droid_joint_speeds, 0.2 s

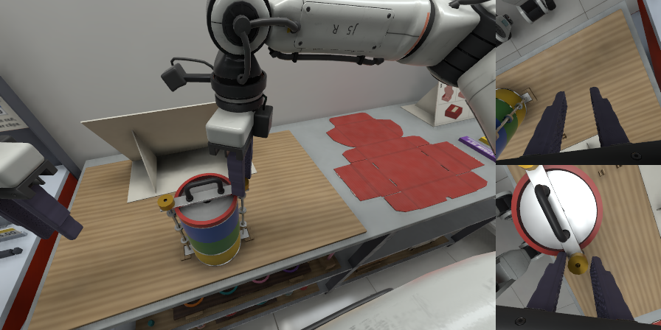R joints 107 34 -89 111 -73 95 -156, 388 -109 235, 0 0 -100, 81 -59 0, 34. L joints 98 49 -81 113 -79 101 -137, 405 202 225, 0 -1 -100, 39 92 0, 34. Torso joints 361. Base. Head -21 45. Camera 146 -29 533, 66 -25 -71, -36 -93 0

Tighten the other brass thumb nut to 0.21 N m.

[0.00, -0.01, 0.00, 0.00, 0.00, 0.00, -0.02, 0.92, 0.00, 0.01, 0.00, 0.00, 0.00, 0.00, 0.00, 0.74, 0.000, 0.000, 0.000, 0.00, 0.00, 0.00]
